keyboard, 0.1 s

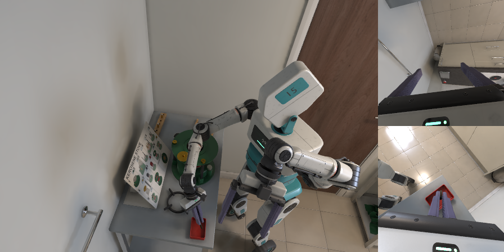R 102 1284 593, 27 91 -33, -78 1 -62, 9. L 192 780 348, -31 83 -47, 95 24 -20, 128. Base. Camera 1398, 3 71 70, 100 -4 0

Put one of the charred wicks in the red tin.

R> f6 s1 x9
